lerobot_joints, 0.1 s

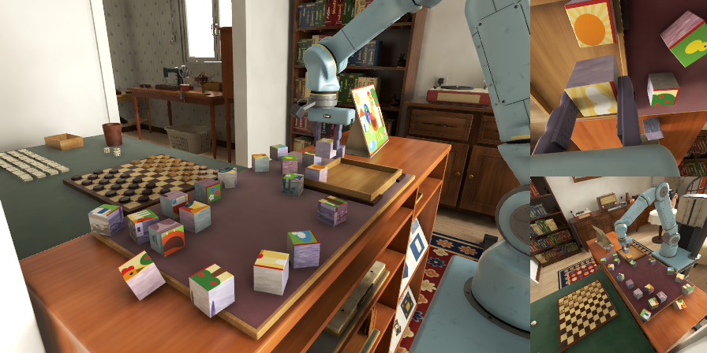R joints 15 19 6 105 -20 65 59, 512 -77 109, 0 1 -100, 100 9 0, 39. Torso joints 348. Base. Camera 123 633 309, 58 -74 -34, -78 -62 0
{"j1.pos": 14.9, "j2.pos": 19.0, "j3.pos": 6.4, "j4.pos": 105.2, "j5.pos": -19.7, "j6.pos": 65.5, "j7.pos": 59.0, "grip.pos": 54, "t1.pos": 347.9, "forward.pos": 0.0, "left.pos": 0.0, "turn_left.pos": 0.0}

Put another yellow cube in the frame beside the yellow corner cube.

{"j1.pos": 14.4, "j2.pos": 19.2, "j3.pos": 5.4, "j4.pos": 105.9, "j5.pos": -19.0, "j6.pos": 64.2, "j7.pos": 62.9, "grip.pos": 40, "t1.pos": 347.9, "forward.pos": 0.0, "left.pos": 0.0, "turn_left.pos": 0.0}
